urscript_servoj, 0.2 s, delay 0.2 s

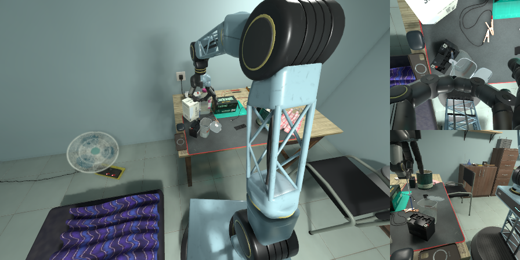R joints -14 23 5 90 -4 69 105, 700 194 1010, -3 -4 -100, 9 -100 4, 0, tips 0 -12 158, 30 94 176, 0 6 160, -30 94 176. Torso joints 346. Base. Head 2 48. Camera 19 206 1496, 67 2 -74, 3 -100 0
servoj([-0.2433, 0.4097, 0.0839, 1.5629, -0.0660, 1.2098, 1.8269])
rq_move(255)
set_thumb([0.000, -0.012, 0.158])
set_index([0.030, 0.094, 0.176])
set_middle([0.000, 0.006, 0.160])
set_ring([-0.030, 0.094, 0.176])
set_torso([0.346])
set_base([0.000, 0.000, 0.0000])
set_head([0.0339, 0.8392])

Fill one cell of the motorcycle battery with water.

servoj([-0.2416, 0.4063, 0.0832, 1.5729, -0.0657, 1.2028, 1.8251])
set_thumb([0.000, -0.008, 0.155])
set_index([0.030, 0.095, 0.176])
set_middle([0.000, -0.002, 0.156])
set_ring([-0.030, 0.095, 0.176])
set_base([0.000, 0.000, 0.0002])
set_head([0.0353, 0.8392])
